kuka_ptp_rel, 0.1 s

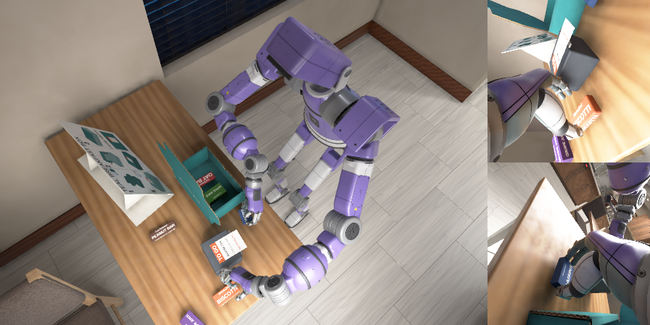R joints 70 23 -85 110 11 -57 14, 429 91 36, 46 -6 -89, 28 96 8, 53, tips 15 11 124, 24 81 126, 6 78 125, -10 40 61. L joints 66 35 -27 56 87 -63 -114, 641 274 56, 57 -2 -82, 2 100 -2, 66, tips 15 -6 125, 24 -87 125, 6 -88 125, -10 -41 66. Torso joints 442. Base. Camera 715 402 1291, -29 -35 -89, -79 61 2

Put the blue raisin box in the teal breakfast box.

R: PTP_REL {A1 2.51, A2 0.59, A3 0.12, A4 2.72, A5 2.65, A6 -1.84, A7 -0.01}
R: GRIP(37.9)
L: PTP_REL {A1 0.01, A2 -0.07, A3 -0.01, A4 -0.20, A5 0.01, A6 0.01, A7 -0.13}
L: GRIP(66.7)
